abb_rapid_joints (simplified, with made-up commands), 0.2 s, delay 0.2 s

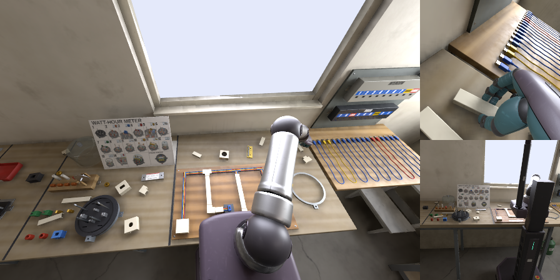R joints 26 79 -27 54 2 19 61, 605 -485 867, 19 2 -98, 11 -99 0, 21, tips 15 27 125, 24 63 126, 6 63 126, -10 40 66, -21 39 60. Torso joints 793. Base. Head -4 51. Camera 19 146 1674, 63 -4 -77, -7 -100 0
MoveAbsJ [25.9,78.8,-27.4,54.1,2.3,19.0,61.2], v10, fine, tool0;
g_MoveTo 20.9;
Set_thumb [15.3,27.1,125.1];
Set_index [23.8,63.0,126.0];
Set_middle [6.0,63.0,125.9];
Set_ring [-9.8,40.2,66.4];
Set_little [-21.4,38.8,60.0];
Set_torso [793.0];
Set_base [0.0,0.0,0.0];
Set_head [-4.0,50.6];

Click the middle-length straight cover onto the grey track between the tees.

MoveAbsJ [25.7,74.3,-26.1,58.3,1.4,18.0,58.2], v150, fine, tool0;
g_MoveTo 3.1;
Set_thumb [17.2,52.3,116.8];
Set_index [22.1,49.6,122.0];
Set_middle [6.2,53.5,120.4];
Set_ring [-9.8,40.1,61.2];
Set_little [-20.4,39.8,55.3];
